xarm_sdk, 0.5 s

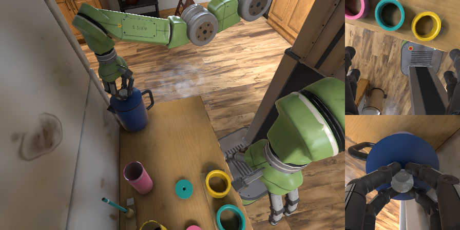R 599 -247 180, 0 0 -100, 87 50 0, 4, tips 20 -9 146, 18 11 146, -18 9 146, -18 -10 146. L 404 218 201, 0 0 -100, 0 -100 0, 126, tips 18 74 147, 18 -74 147, -18 -74 147, -18 74 147. Base. Camera 592 257 630, -19 -57 -80, -90 43 -9
right.set_servo_cartesian([599.2, -247.2, 180.5, 179.8, -0.1, 119.9])
right.set_gripper_position(27)
right.move_thumb(19.5, -9.0, 146.0)
right.move_index(18.4, 11.0, 145.9)
right.move_middle(-18.4, 8.7, 146.3)
right.move_ring(-18.4, -9.8, 146.0)
left.set_servo_cartesian([404.0, 218.0, 201.1, -180.0, 0.1, 0.0])
left.set_gripper_position(850)
left.move_thumb(18.4, 74.0, 146.6)
left.move_index(18.4, -74.1, 146.5)
left.move_middle(-18.4, -74.1, 146.5)
left.move_ring(-18.4, 74.1, 146.5)
base.move(0.0, 0.0, 0.0)

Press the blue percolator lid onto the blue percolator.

right.set_servo_cartesian([599.1, -245.9, 179.7, 179.7, 0.0, 119.9])
right.set_gripper_position(353)
right.move_thumb(18.6, -38.4, 147.0)
right.move_index(18.4, 39.3, 146.9)
right.move_middle(-18.4, 39.0, 147.3)
right.move_ring(-18.4, -39.1, 146.9)
left.set_servo_cartesian([403.4, 218.6, 200.9, -180.0, 0.1, 0.0])
